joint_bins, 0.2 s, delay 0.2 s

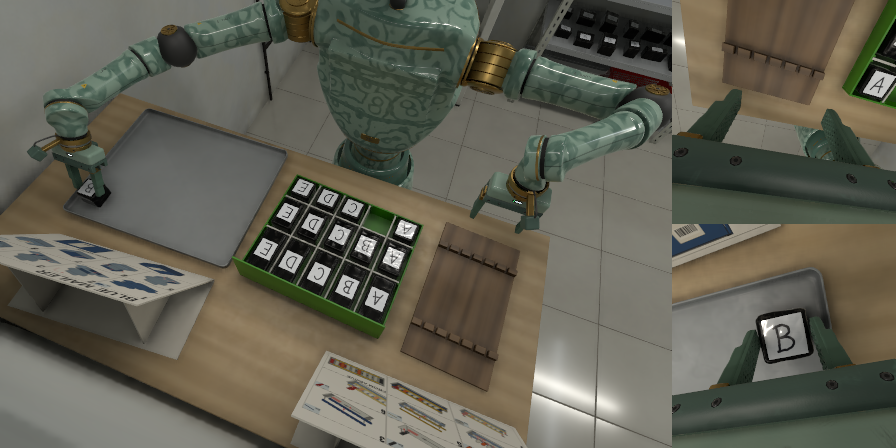R joints 91 56 -77 37 -111 78 -44, 638 -604 54, 37 0 -93, 2 -100 0, 56. L joints 147 75 -123 121 -114 114 6, 415 360 180, 0 1 -100, 0 -100 -1, 89. Torso joints 227. Base. Camera 939 157 880, -47 -14 -87, -37 93 4

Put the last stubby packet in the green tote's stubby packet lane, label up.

134 130 126 131 125 134 128 122 128 128 128 128 128 128 128 206 128 128 128 128
